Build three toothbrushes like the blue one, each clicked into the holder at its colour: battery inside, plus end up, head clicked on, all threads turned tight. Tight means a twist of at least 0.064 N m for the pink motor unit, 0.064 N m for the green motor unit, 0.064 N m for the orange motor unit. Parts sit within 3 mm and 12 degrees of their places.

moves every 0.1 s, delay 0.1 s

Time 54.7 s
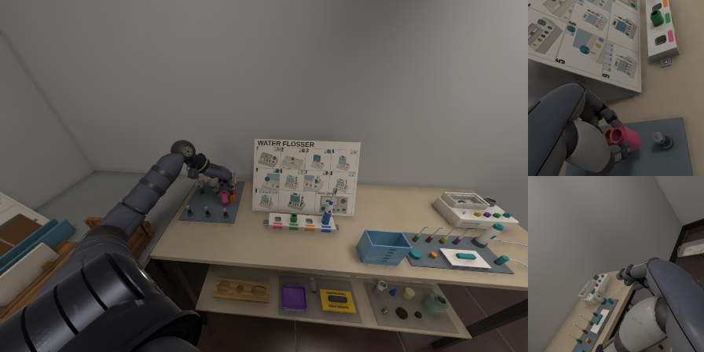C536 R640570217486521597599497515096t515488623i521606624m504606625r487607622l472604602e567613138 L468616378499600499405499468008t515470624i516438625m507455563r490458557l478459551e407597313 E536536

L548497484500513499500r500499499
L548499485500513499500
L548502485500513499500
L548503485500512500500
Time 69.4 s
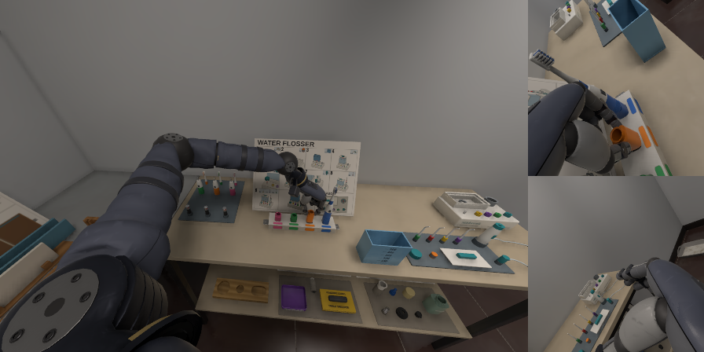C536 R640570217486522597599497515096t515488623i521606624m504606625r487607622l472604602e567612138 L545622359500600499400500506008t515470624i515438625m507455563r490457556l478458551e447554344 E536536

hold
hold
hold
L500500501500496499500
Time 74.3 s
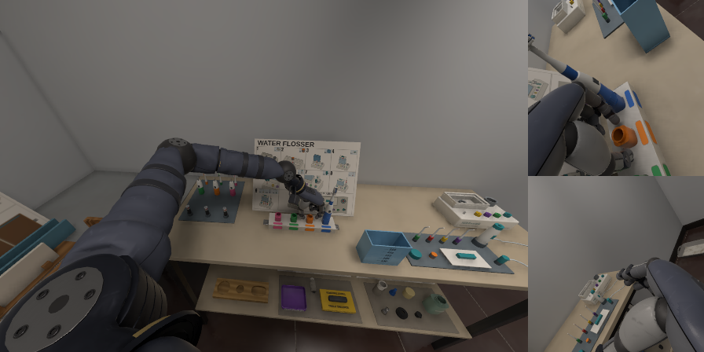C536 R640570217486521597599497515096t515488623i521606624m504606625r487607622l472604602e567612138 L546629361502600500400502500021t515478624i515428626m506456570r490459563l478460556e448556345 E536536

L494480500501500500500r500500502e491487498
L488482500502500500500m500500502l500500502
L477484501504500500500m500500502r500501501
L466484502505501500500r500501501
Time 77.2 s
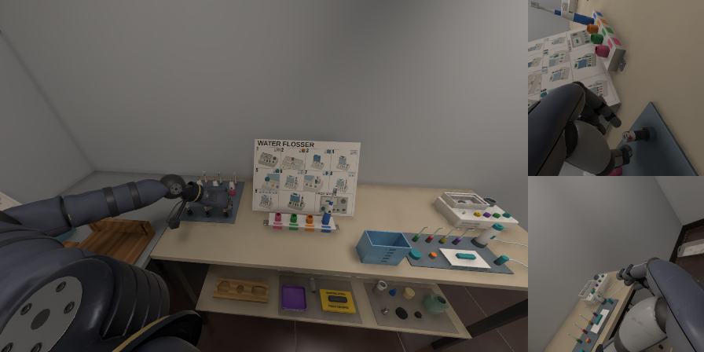C536 R640570217486521597599497515096t515488623i521606624m504606625r487607622l472604602e567613138 L463627369504584554400500508014t515474624i516433625m506457574r490460566l479461559e383566293 E536536

L500505502
L500502500i499495501
hold
Lr500500499
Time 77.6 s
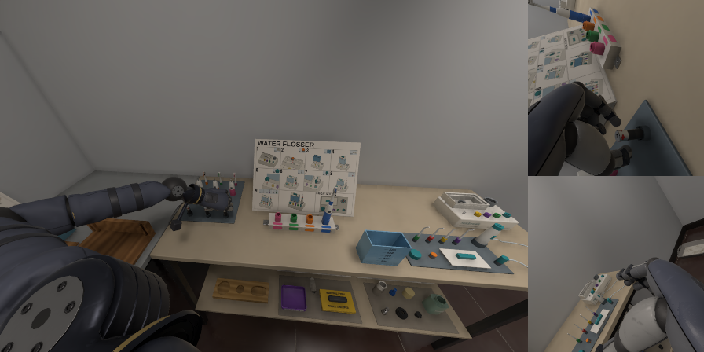C536 R640570217486521597599497515096t515488623i521606624m504606625r487607622l472604602e567613138 L463629370504584554400500508017t515475624i515431625m507457575r490460567l479461560e384566294 E536536

Lt500496500i500504500
Li500505500
Li500505500
Lt500497500i500505500
Lt500497501i501505500
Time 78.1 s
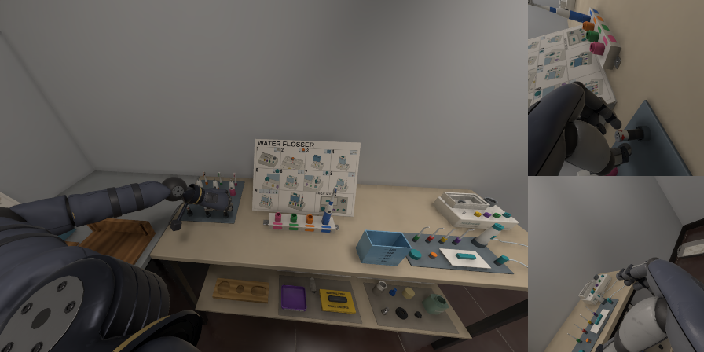C536 R640570217486521597599497515096t515488623i521606624m504606625r487607622l472604602e567613138 L463629370504584554400500508010t515471624i515436626m507457575r490460566l479461560e384566294 E536536

Li501506500
Lt500496500i501506500
Lt500494500i500505500
Lt500498500i500501500
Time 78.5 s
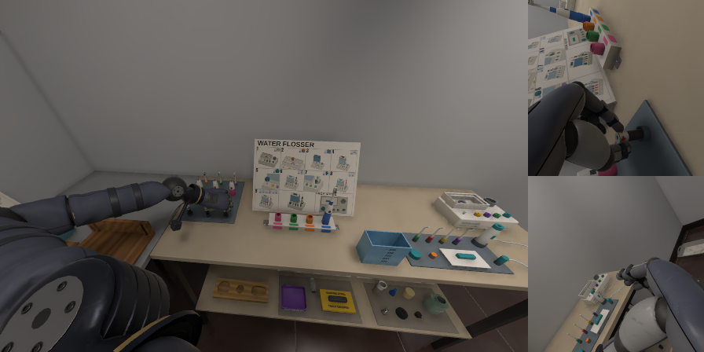C536 R640570217486521597599497515096t515488623i521606624m504606625r487607622l472604602e567613138 L463629370504584554400500508004t515468625i516442626m507457575r490460566l479461560e384566294 E536536

Lt500495498i500505498m500500499l500500499
Lt501491497i502510496m500500497r500500497l501500497
hold
L500499500t501490497m500500497r500500497
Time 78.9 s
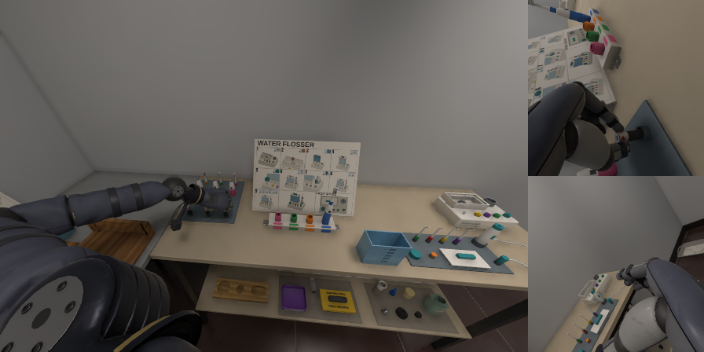C536 R640570217486521597599497515096t515488623i521606624m504606625r487607622l472604602e567613138 L463629370504584554400500508003t515467624i516443625m507457573r490460564l479461558e384566294 E536536

L500493500m500500497r500500497l501500497
L501488500m500500497
L506484499500501500500i501509497m500500497r500500497
L512480498t501491498m500500497r500500497l500500498
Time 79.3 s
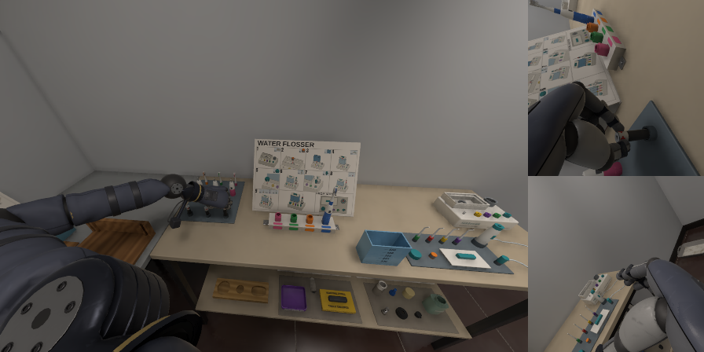C536 R640570217486521597599497515096t515488623i521606624m504606625r487607622l472604602e567613138 L464625369505584554400500508002t515467624i517443625m507456569r490460561l479461555e383566294 E536536

L523478497500502500500
L534479496500503501500m500500497r500499498l500500498
L542481495500504501500
L547483495500504500500m500500497r500499498l500499498
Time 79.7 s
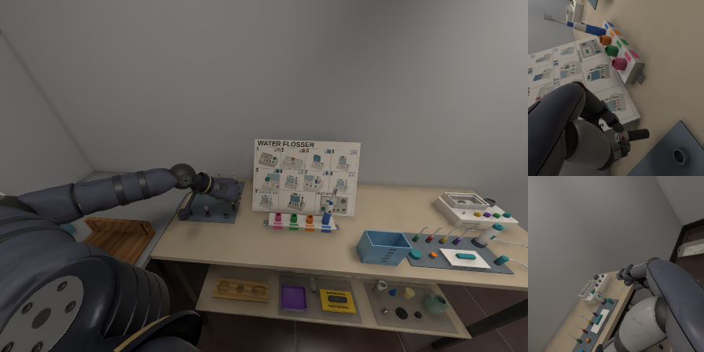C536 R640570217486521597599497515096t515488623i521606624m504606625r487607622l472604602e567613138 L476616368506584553401499512003t515467625i516443625m507456566r491460558l479461553e386563299 E536536

L549485494500505499500
L550488494500505499500
L550491494500505500500m500499499r499498499l500499499
L550493494500505500500e535484535
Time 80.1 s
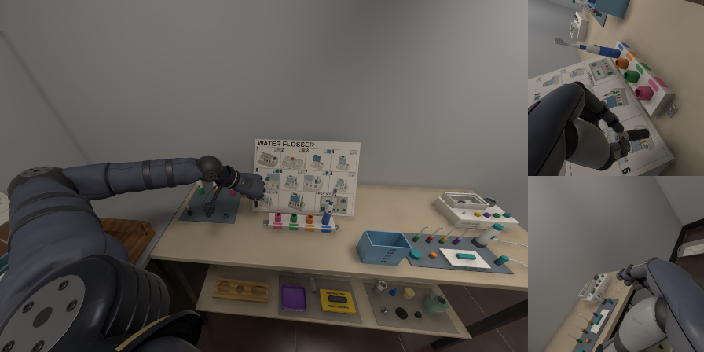C536 R640570217486521597599497515096t515488623i521606624m504606625r487607622l472604602e567613138 L498610366510584553402500519003t515467625i516443625m507456564r491459557l479460551e395558315 E536536

L551495494500505500500e537483534
L551496494501505499500e540483531
L551499493500505499500e542486528
L550501494500505500500e546491526
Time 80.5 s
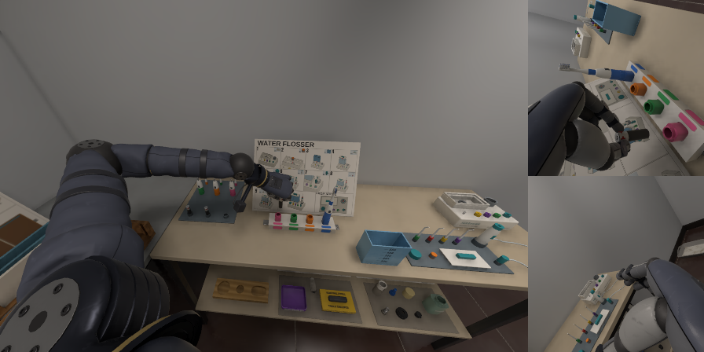C536 R640570217486521597599497515096t515488623i521606624m504606625r487607622l472604602e567612138 L523608363515584552404500527003t515467625i516443625m507455563r490458556l478459551e417549333 E536536

L545505494500504500500e543496521
L540507495500503499500e539498516
L532509496500503499500
L524510496
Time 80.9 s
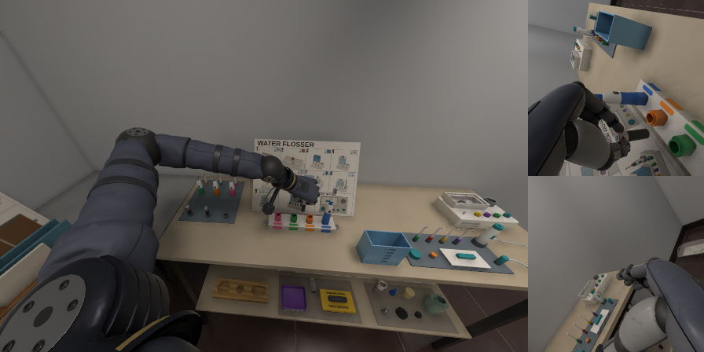C536 R640570217486521597599497515096t515488623i521606624m504606625r487607622l472604602e567613138 L540611360517585550405500532003t515467625i516443625m507455563r490458556l478459551e431548340 E536536

L514511498
L506511499501501500500
L501507499
hold
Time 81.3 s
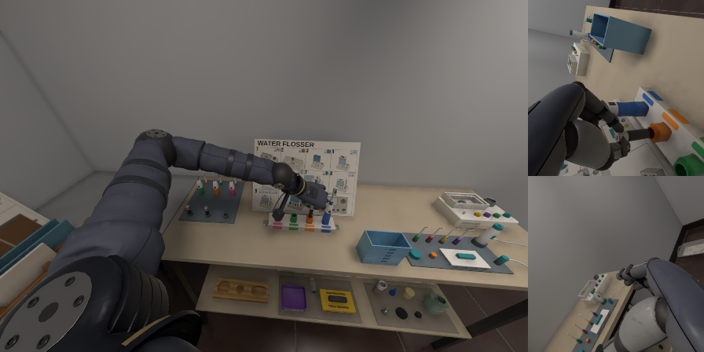C536 R640570217486521597599497515096t515488623i521606624m504606625r487607622l472604602e567613138 L546615359518584551406500534003t515467625i516443625m507455563r490458556l478459551e439550343 E536536

hold
L500502500500500501500
L501505501500499502500
L501506501500499502500
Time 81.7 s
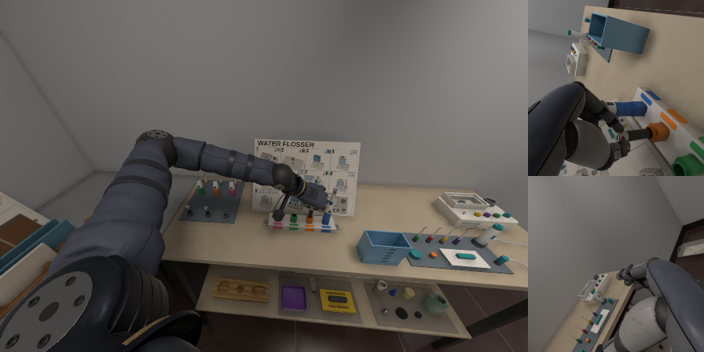C536 R640570217486521597599497515096t515488623i521606624m504606625r487607622l472604602e567613138 L546616360516584551406498533003t515467625i516443625m507455563r490458556l478459551e440551343 E536536

L500505500
L499507499
L500509499
L500509500
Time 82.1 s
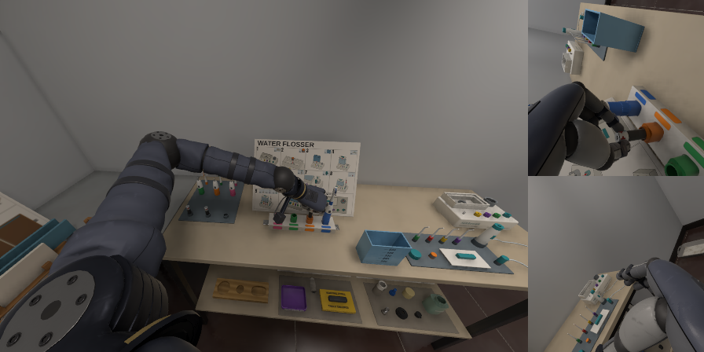C536 R640570217486521597599497515096t515488623i521606624m504606625r487607622l472604602e567613138 L546619360516585551406497533003t515467625i516443625m507455563r490458556l478459551e440552343 E536536

L500510500
L500511500
L500510500
L500509500
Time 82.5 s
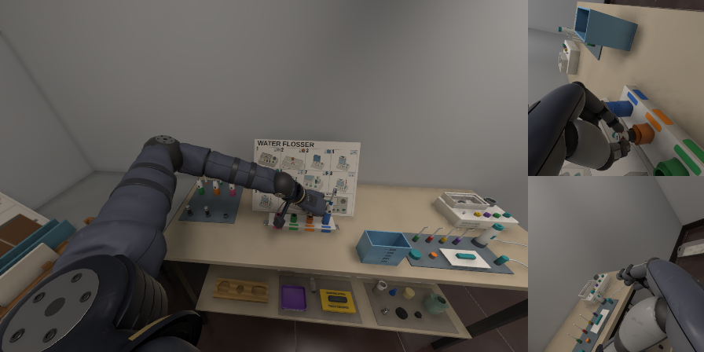C536 R640570217486521597599497515096t515488623i521606624m504606625r487607622l472604602e567613138 L546624360516585551406497533003t515467625i516443625m507455563r490458556l478459551e441554343 E536536

L500507500
L500504500
hold
hold
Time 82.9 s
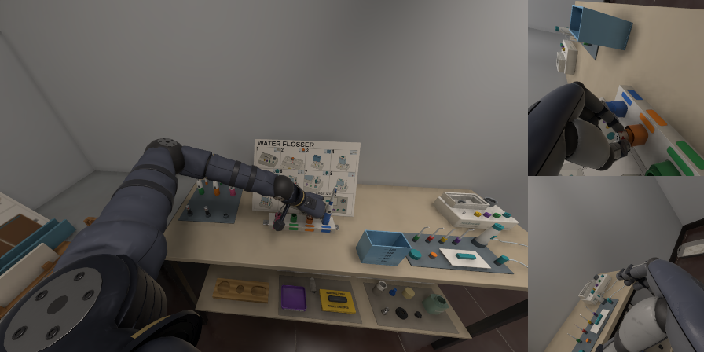C536 R640570217486521597599497515096t515488623i521606624m504606625r487607622l472604602e567613138 L546626360516585551406498533003t515467625i516443625m507455563r490458556l478459551e442556344 E536536

Lt501495499i501504499
Lt501500500i500501500
Lt500502500i500499500
Lt500503500i500497500
Lt500504500i500496500
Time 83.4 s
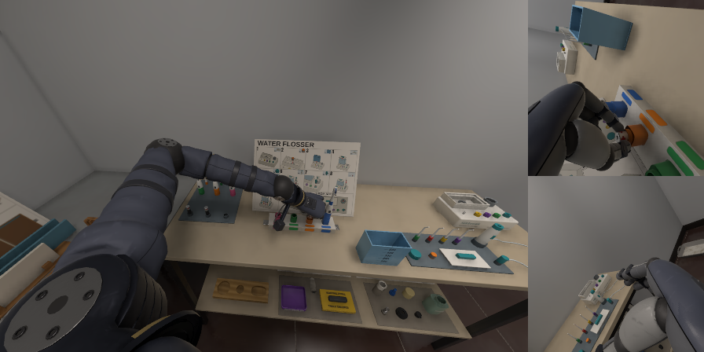C536 R640570217486521597599497515096t515488623i521606624m504606625r487607622l472604602e567613138 L546626360516585551406498533005t515468625i516442626m507455563r490458556l478459551e442556344 E536536

Lt500507500i499491500m500500502r500501502l500501501
Li499490500m500503504r500503503l500502505
Li499493500m500501507r500501506
Lt500501500m500500506r500501504
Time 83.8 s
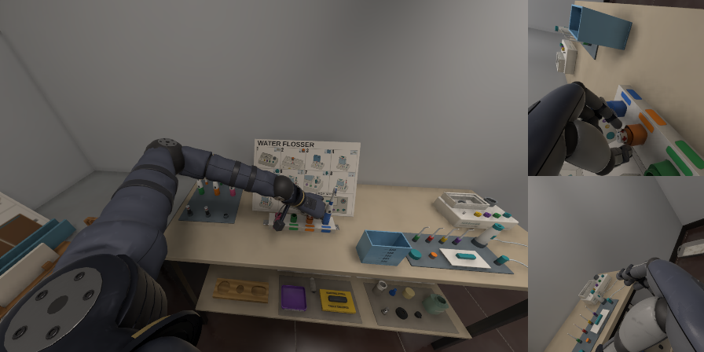C536 R640570217486521597599497515096t515488623i521606624m504606625r487607622l472604602e567613138 L546626360516585551406497533015t515475625i516433626m507456565r490459558l478460552e442556344 E536536

Li499500500m499499506r500500503l501500502
L500495500i500501500m500500502r500500502l501500502
L499488500m500500502r500500502
L494484500m500500502r500500502l500500502
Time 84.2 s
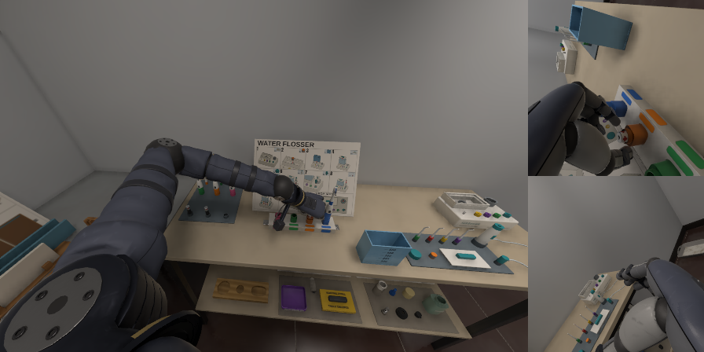C536 R640570217486521597599497515096t515488623i521606624m504606625r487607622l472604602e567613138 L546626360516585551406497533017t515476625i515430626m506457572r490460562l478461557e441556343 E536536

L485484501r500500502
L473485502r500500502l500500502e472487491
L462486504r500500502
L454488504
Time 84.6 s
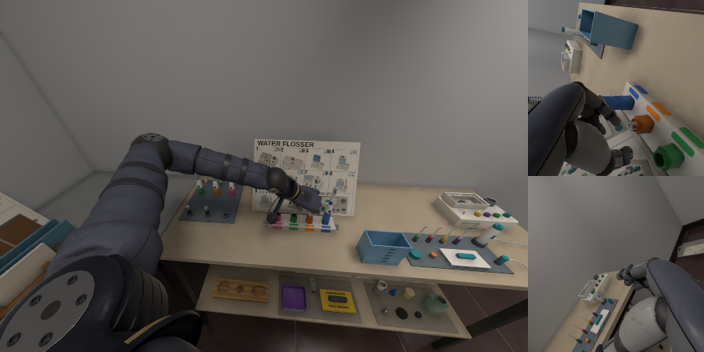C536 R640570217486521597599497515096t515488623i521606624m504606625r487607622l472604602e567612138 L539618360516584551406498533017t515476625i515431626m506457574r490460565l478461559e434551341 E536536

L449490503
L448492504
L448495504500500500500
L447497504
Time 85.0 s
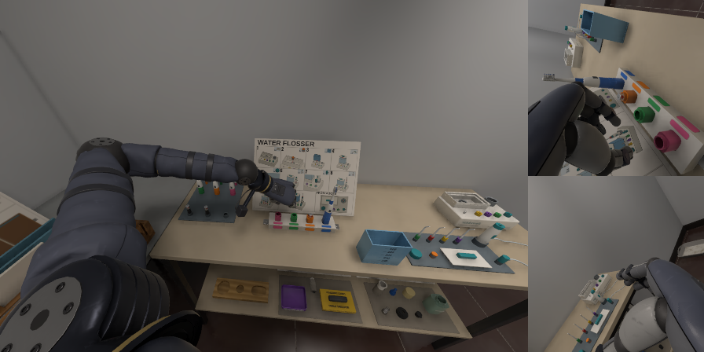C536 R640569217486521597599497515096t515488623i521606624m504606625r487607622l472604602e568612138 L518613362516584551406498533017t515476625i515431626m506457574r490460566l478461560e413551331 E536536

L447497504500500500500
L447498505
L447500505500501500500
L447501505
